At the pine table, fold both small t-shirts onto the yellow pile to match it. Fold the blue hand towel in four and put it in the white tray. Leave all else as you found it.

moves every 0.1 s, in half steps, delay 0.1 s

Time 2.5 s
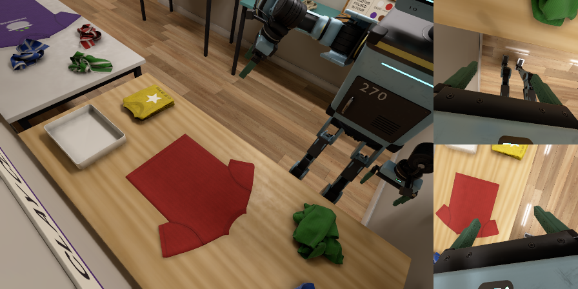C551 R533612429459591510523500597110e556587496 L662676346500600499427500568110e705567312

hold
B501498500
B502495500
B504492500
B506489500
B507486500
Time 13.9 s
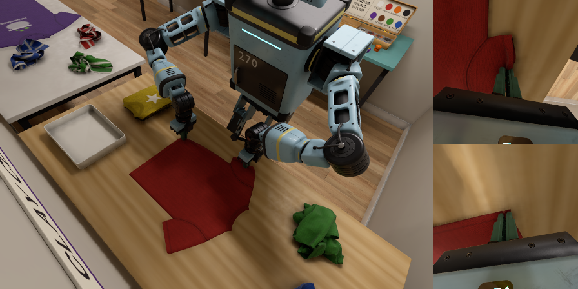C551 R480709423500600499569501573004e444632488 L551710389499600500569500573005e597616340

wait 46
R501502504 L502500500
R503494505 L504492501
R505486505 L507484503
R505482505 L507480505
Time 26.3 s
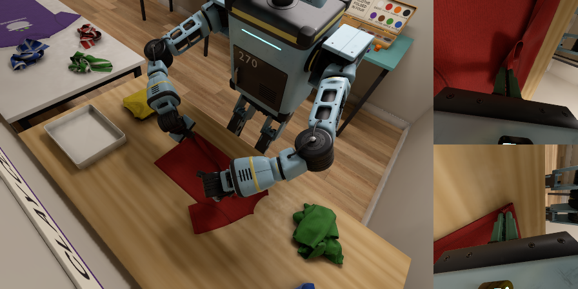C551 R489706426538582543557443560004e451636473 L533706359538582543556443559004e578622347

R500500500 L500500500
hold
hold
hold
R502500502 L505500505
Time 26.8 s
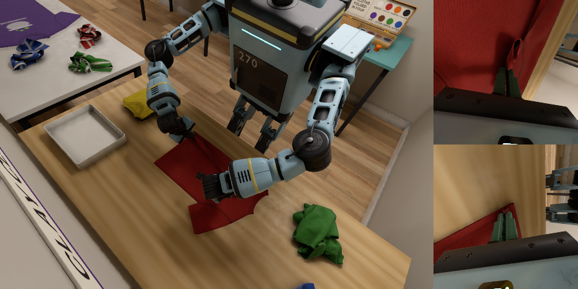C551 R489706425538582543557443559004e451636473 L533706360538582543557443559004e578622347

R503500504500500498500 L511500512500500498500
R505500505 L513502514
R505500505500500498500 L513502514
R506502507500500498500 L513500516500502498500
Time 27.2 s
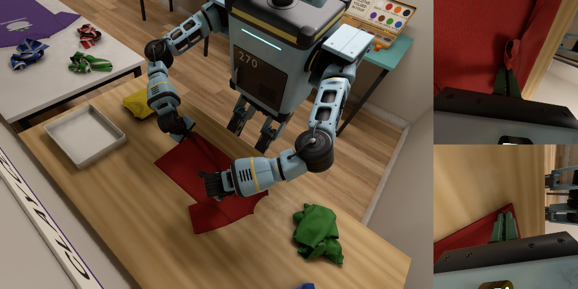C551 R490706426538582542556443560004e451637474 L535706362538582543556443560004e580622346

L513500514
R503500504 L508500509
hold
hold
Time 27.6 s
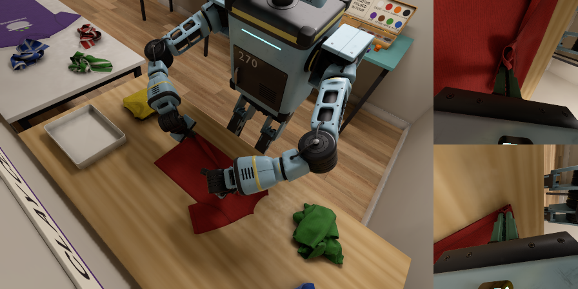C551 R491706427539582542556443560004e451637475 L537706364539582542556442559004e581621346

hold
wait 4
R500496500493500506526 L498496500491500506526e509482492
R498494498486500511529 L498492498486500513529
R498492498486500513500 L500492498486498513500
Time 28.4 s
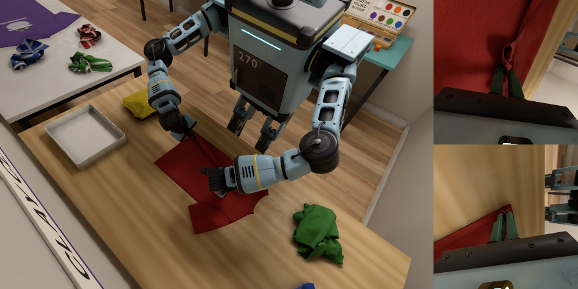C551 R491705427536585538558448562020e449636476 L536705364536586538559448562026e583619344

R498496498490500510516 L500496498491498508510
R500496498493500506500 L497498496493500506500
R497496496493500506500 L497494495493500507500
R487486488488500511500 L489486488488500511500
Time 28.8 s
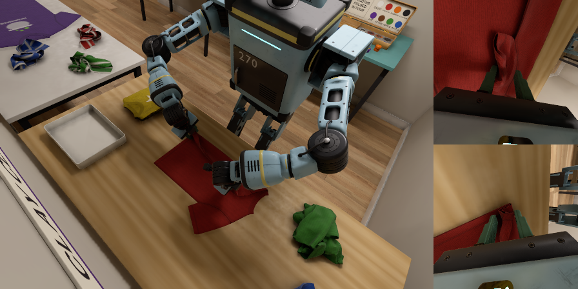C551 R490704426530590532561456566036e448634478 L536704363530590533561456565036e586616343

R480476480485500515500 L481474479483500516500
R476470474481500518500 L474470475481500518500
R476470472481500518500 L472470471481500518500e509466492
R463474461478500521500 L463470459479500519500e503466495
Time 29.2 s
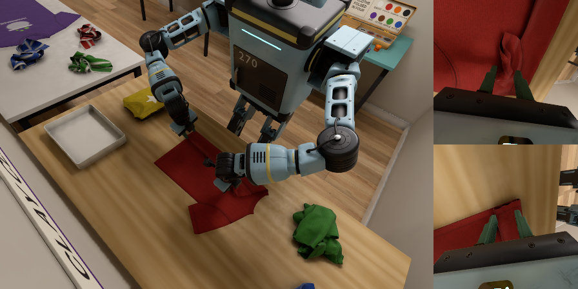C551 R485698420517597518566475571036e445629479 L530698357517597518566475571036e589610341

R452476444476500521500 L450466447476500521500e501470496
R446476437474500524500 L445464442474500524500e500474498
R452480443476500521500 L448468445476500523500e500478498
R470484463485500515500 L466478464485500515500
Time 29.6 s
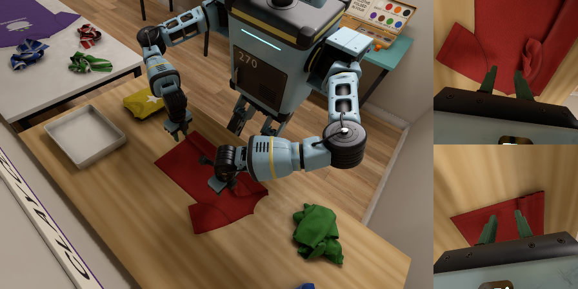C551 R475693409502600502568497573036e444624478 L520691346502600502568497573036e589604340

hold
R498500498
hold
R497502496 L497502496
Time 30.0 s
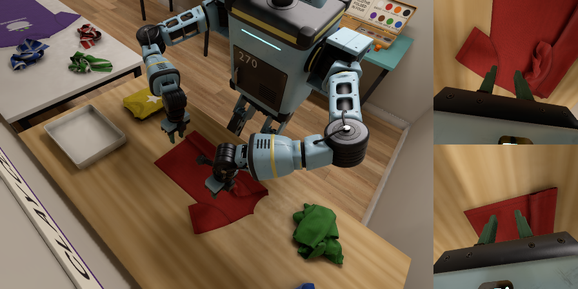C551 R474693408499600500568500573036e444624477 L519690345500600500568500573036e589604340

R484508483 L483510479
R470514465500500500497 L468518462
R463518457 L459520451
R462518455 L457520450500500500497
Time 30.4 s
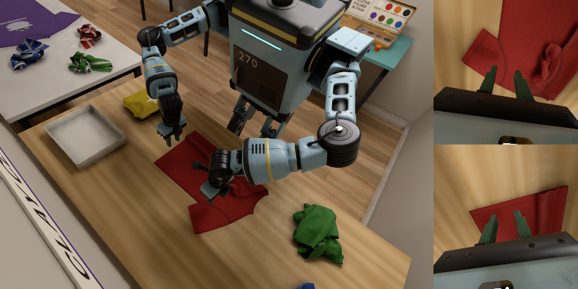C551 R468695402500600500568500573033e446625473 L513693338500600500569500573036e583607342

R463516457 L459520451
R463516457500500500497 L457520452e450522524
R463518457 L457520450e443524530
R463520459498500500500 L460522453e442530536
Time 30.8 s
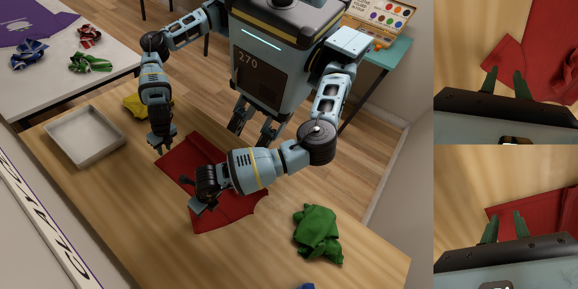C551 R460699392500600501568499573030e450626466 L504698328501600501569499573033e572613347

R476522472 L473526469
R489526488 L489532486
R495530495 L497536495
R497526495 L495532495498500502500
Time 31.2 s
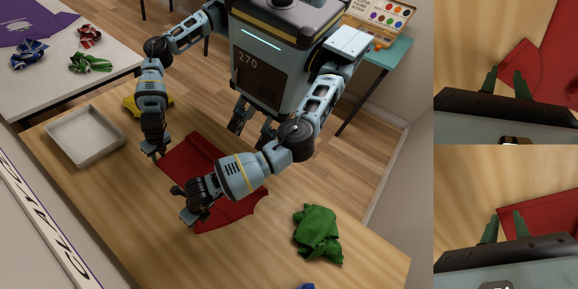C551 R456705388500600500568500573030e454629462 L501704323501600501569499573033e565620353

R498516498 L497520496
L498506498
R500500500
hold
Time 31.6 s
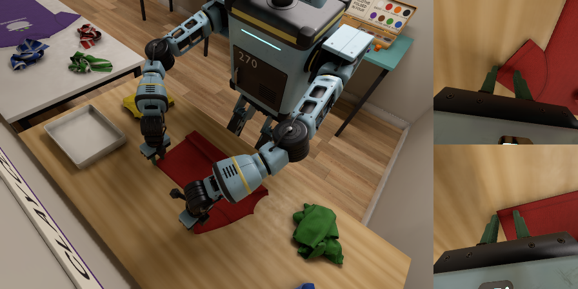C551 R456707388500600500568500573030e455629462 L500707323500600500569500573033e564622354

R500502500 L504502497
R503506504 L514506487
R506508507 L524508479
R505506505 L519506484
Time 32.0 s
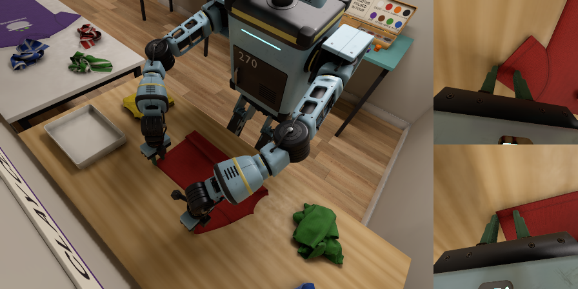C551 R457708389500600500568500573030e455630462 L503708321500600500569500573033e566622353

hold
hold
hold
R500504500 L500506500
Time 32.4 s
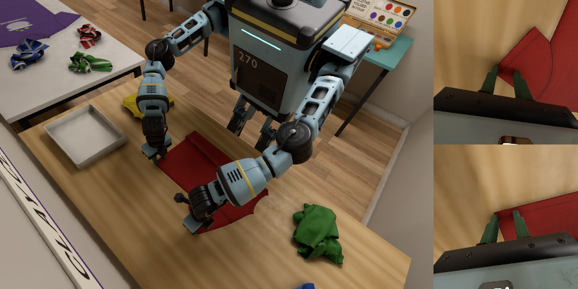C551 R457708389500600500568500573030e455630462 L504708320500600500569500573033e566622353

R500510500 L500512500
R500512500 L500514500
R500510500 L500512500
L500510500
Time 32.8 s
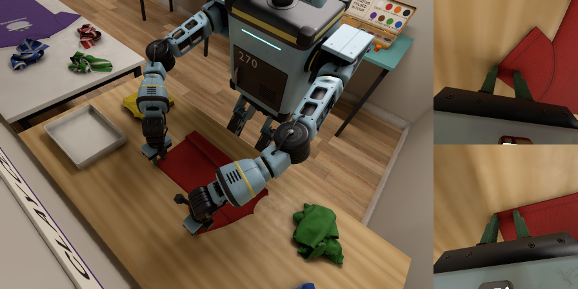C551 R457709389500600500568500573030e455631462 L504710320500600500569500573033e565624354

L500508500500500500497
L500508500500500498509
hold
hold
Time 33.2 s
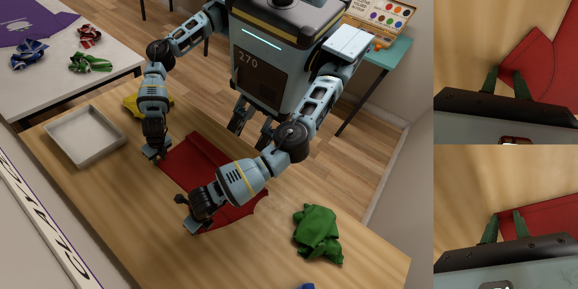C551 R457709389500600500568500573030e455631462 L504710320500600500569500573031e565624355

hold
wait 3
R502508502500500500496 L502506502500500500497
R503506504500500500490 L503506504500500500490
R503504504 L503506504502500500490
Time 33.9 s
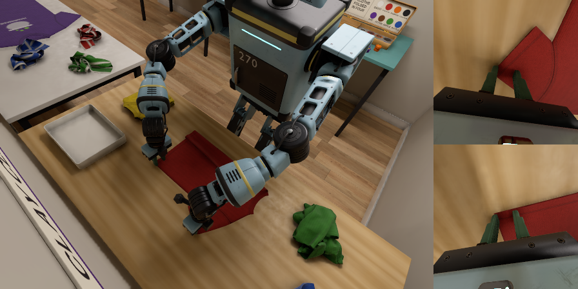C551 R457709389500600500568500573021e455631462 L504710320500600500569500573025e566624354

R500506502500500500497 L503504504502500500497
R503506504 L505504505
R503504504500500500497 L505506505500500500492
R503504504 L505504503
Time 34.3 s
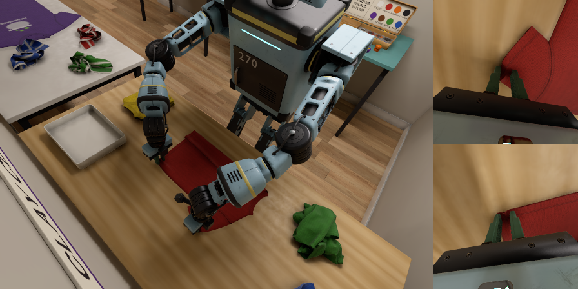C551 R458709390500600500568500573015e455631463 L504710321500600500569500573022e567623353

R503506504500500500497 L505504505
R503506505 L505504505500500500495
R503504505500500500494 L505504505500500500493
R506504507500500500494 L505504505502500498494
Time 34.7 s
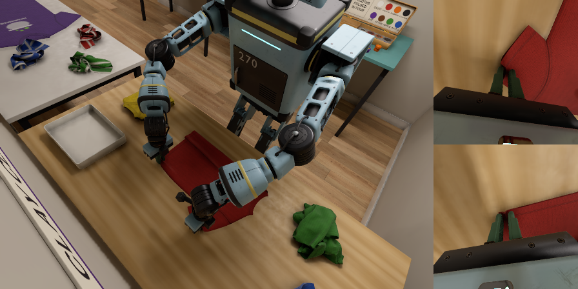C551 R458709390500600500568500573006e454631464 L505710321499600500569501573006e569623352

R505504505 L505504505
L505506505
R503504504 L504504501500500500500
R502504502502500498490 L502504502500500500490
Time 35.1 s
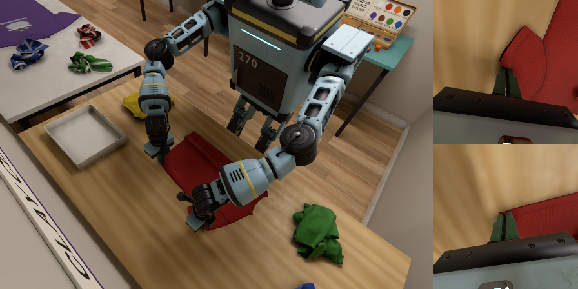C551 R459709391499600500568501573005e454631464 L506710322500600500569500573004e569622351

hold
hold
R503498504500500500500 L502492502
R503492504 L505480503e508478490
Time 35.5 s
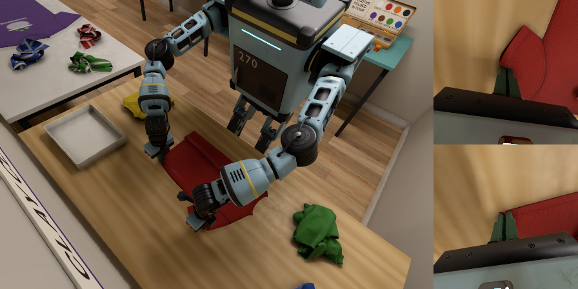C551 R459709391500600500568500573004e454631464 L506710322500600500569500573003e570622351

R503488504 L505472503
R503486504 L505474503
R503492504 L503488504
L500496502
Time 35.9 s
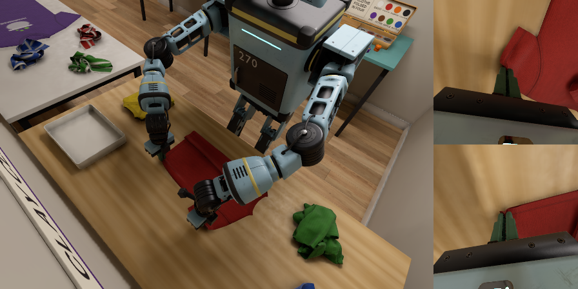C551 R460707392500600500568500573004e453629465 L507704323500600500569500573003e572617349

hold
hold
hold
R500498502493500507500 L503478505493500506500
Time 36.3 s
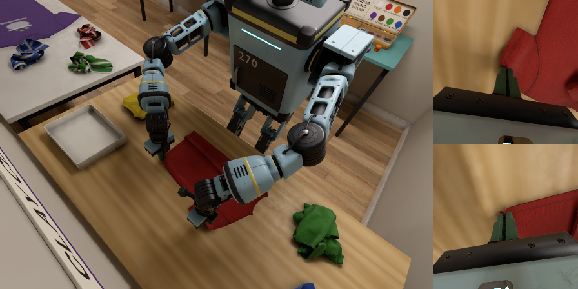C551 R460706392500600500568500573004e452629465 L507704323500600500569500573003e572617348

R503494504486500513500 L509458513486500513500
R505488505486500513500 L514452518486500513500
R506488509489500508500 L519462523491500508500
R506490507491500506500 L519466523493500507500
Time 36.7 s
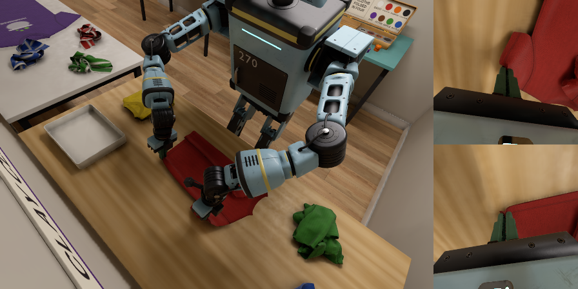C551 R460704393492599491568512573004e449628470 L509695327492599491568512572003e583609342

R506490507493500506500 L521468522493500507500e540466484
R508490509493500507500 L524472526493500507500e538468488
R508492511491500508500 L528474529493500506500
R510492508491500508500 L528476529493500506500
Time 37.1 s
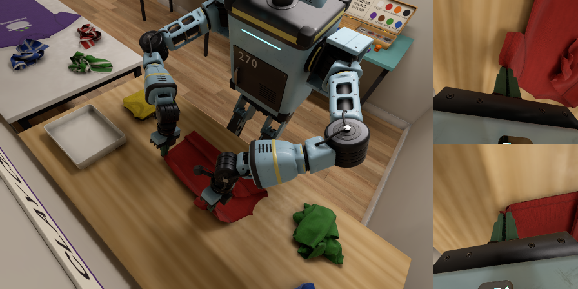C551 R462701394486598485567520572004e447627474 L514688332486598485567520571003e592602340

R511498512493500507500 L531484530493500506500
R510496510493500507500 L531488530491500508500
R510496510493500507500 L531490532491500508500
R509498513491500508500 L530494535493500507500
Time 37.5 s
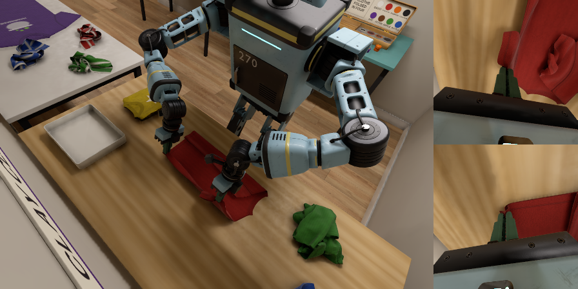C551 R464701397481596480566528570004e446627476 L521685339481596480566528570003e600600338

R509500513491500508500 L531498534493500507500e528496496
R511502512491500508500e496500509 L533504532493500506500
R510502510493500507500 L531508532491500506500
R510498508491500508500 L531510530491500508500
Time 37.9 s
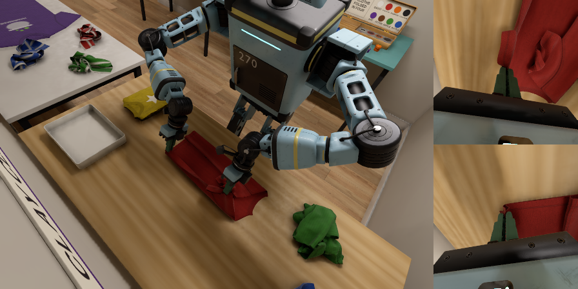C551 R466700399475593474564536568004e445627478 L527685346476593474564536568003e606600338

R511506512493500507500 L531518532493500507500
R508506511491500508500 L528520529493500507500
R508506509491500506500 L524522528491500506500
R508508509491500508500 L524526526491500506500
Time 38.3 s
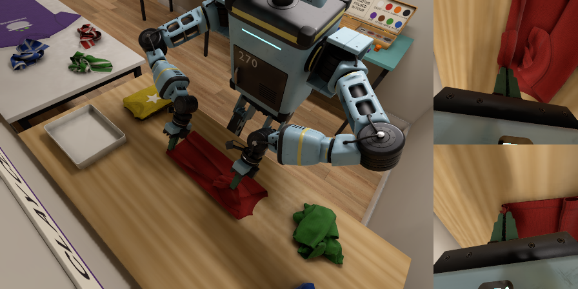C551 R468702401471590469562543566004e445630481 L533690352471590469562543566003e610604338

R507508507493500507500 L521528522493500507500
R507508507493500507500 L518530519493500507500
R505508505491500508500 L516532517491500508500
R503510505491500508500 L513534516491500508500
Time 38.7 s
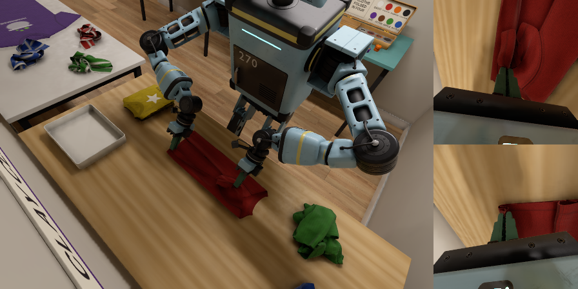C551 R470703403466587464559550563004e445632482 L537696357466587464560550563003e612611339

R503510505491500508500 L511536512491500508500
R503510504491500508500 L507536507491500508500e495530505
R502508500493500506500 L505534503493500507500
R500506500495500503500 L502520502
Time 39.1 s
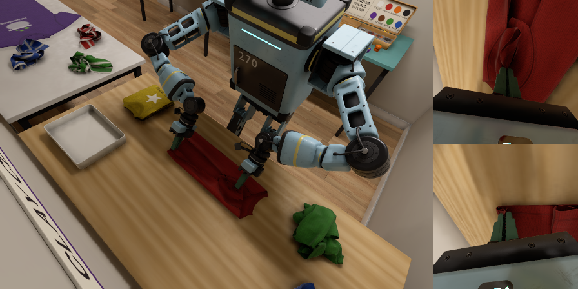C551 R470705403461583459556556560004e446635483 L539703358461582459557557560003e612618340

R500502500
L500502500
hold
L500500500498500500500
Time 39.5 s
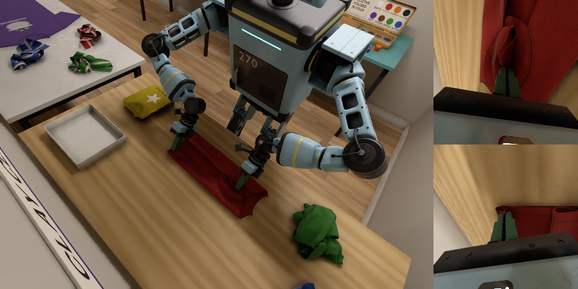C551 R470706404461582458556558560004e446635483 L539705359461582459556557560003e612619340

hold
hold
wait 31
L507500507502500498500
R502500502 L513502514504500497500
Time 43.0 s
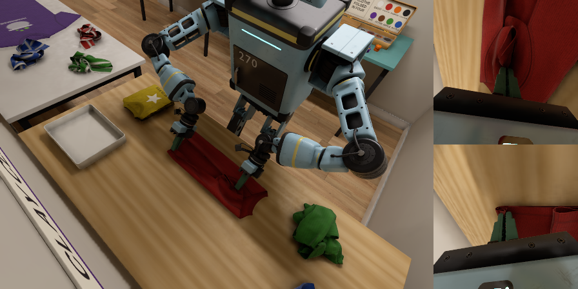C551 R470706403461582458556557560004e446635483 L539704359461582458556557560003e612619340

R503500504 L518502519504500497500
R503500504502500500524 L518500519505500495525
R502496502507500494500 L511498512509500492500
R502494502514500489520 L503494505514500489522
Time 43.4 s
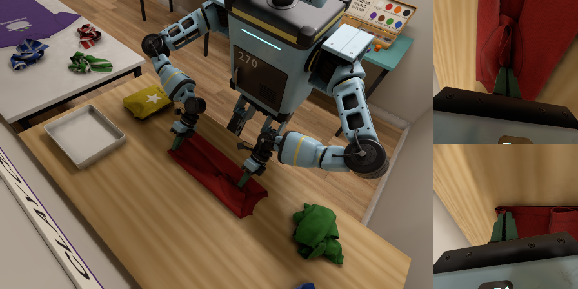C551 R471706404462583459556556560017e446635483 L543705362464585461558553562016e613618340

R500496502514500487500 L500496502512500489500
R500498502510500490500 L500498502508500490500
R500500502509500492500 L500500502507500493500
R502500502509500492500 L503500504509500492500
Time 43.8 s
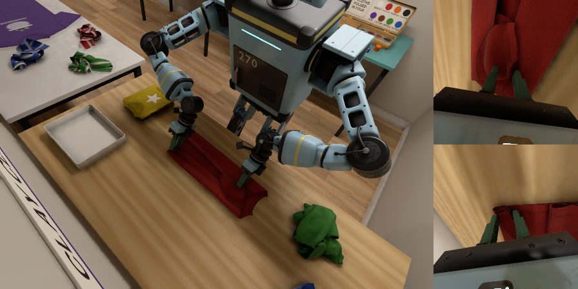C551 R471705405468589466561546565030e445633482 L543704363470590468562544565031e612615339

R510498508512500489500 L510500510511500492500
R515496515514500487503 L516496517512500489500e495482497
R519496521514500487500 L521494522514500487500
R519496523516500487500 L521496524514500487500
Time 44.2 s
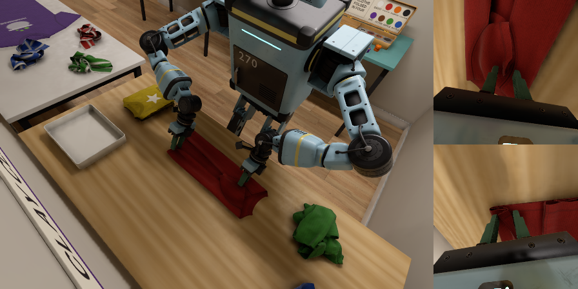C551 R474704407477594476564533569033e445631482 L546703366478595477565532569031e611612339

R519494521516500487500 L523496524514500487500
R518494517514500487500 L520494520512500487500
R511498512509500492500 L511496512509500492500
R503500505
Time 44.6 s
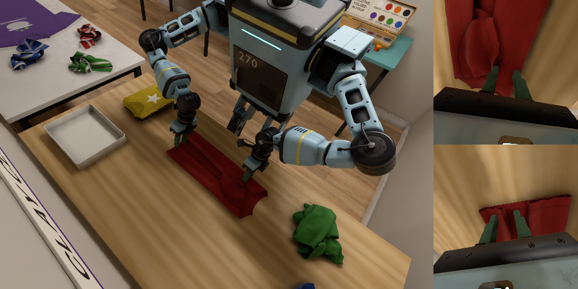C551 R477703411485598484567522571033e445630482 L550702370485598484567522571031e612610338

hold
L500500500
R500496502502500498500e498492498 L504496501
R503478514505500495500e491480504 L515478505505500495500
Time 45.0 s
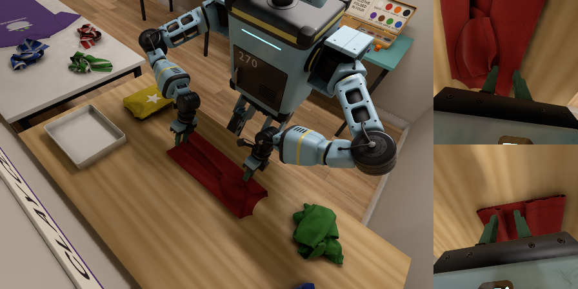C551 R477703411486598485567521572033e444630482 L550702370486598485567521571031e612610338

R506456527510500490500 L526458509510500490500
R507444535514500487500 L533448510514500487500
R508444537514500487500 L535448511514500487500
R507444535514500487500 L533448512514500487500
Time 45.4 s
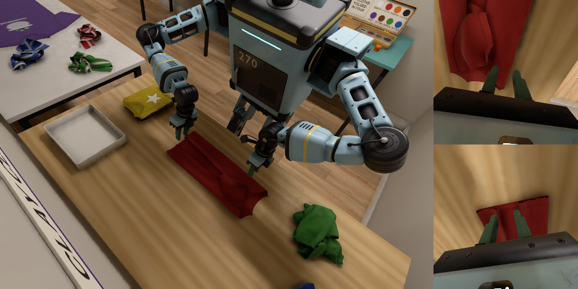C551 R479694417493599492568510573033e441623485 L556693372493599493568510573031e618603338

R506448531514500489500 L531452510514500487500
R504468520509500492500 L520470506509500492500e515478503
R502490508 L507490503
hold
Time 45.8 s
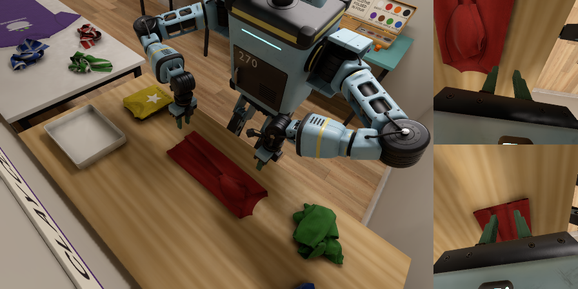C551 R480685423500600499568500573033e439620488 L561685374500600500568500573031e622599339

hold
L500500500
B500504500
B500510500
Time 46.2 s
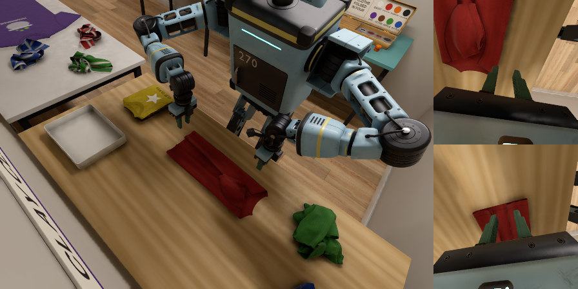C551 R480685423500600499568500573033e440620487 L561685374500600500568500573031e622599338

B501517501
B502524501
B502529501
B502532501
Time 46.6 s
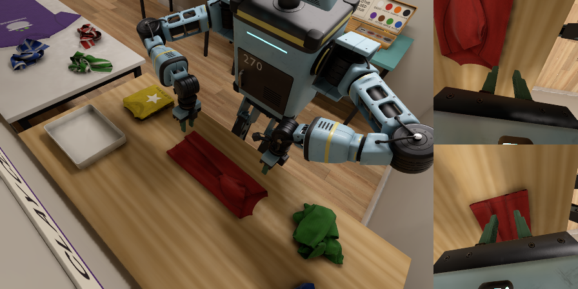C551 R488686414500600500568500573033e446620480 L569685365500600500568500573031e629599332

B502534501
B501534501
B501532501
B502529501
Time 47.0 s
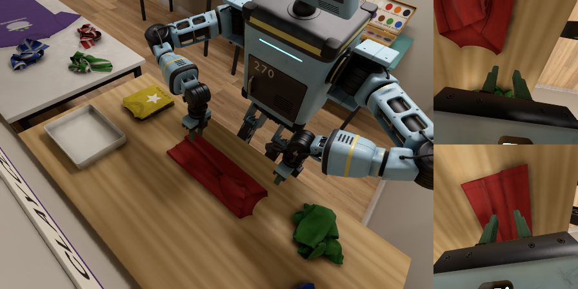C551 R497685404500600500568500573033e456620469 L578685356500600500568500573031e640599321

B502524501
R498500500 B501518501
B500511501
R498500502500500500500 B500505500
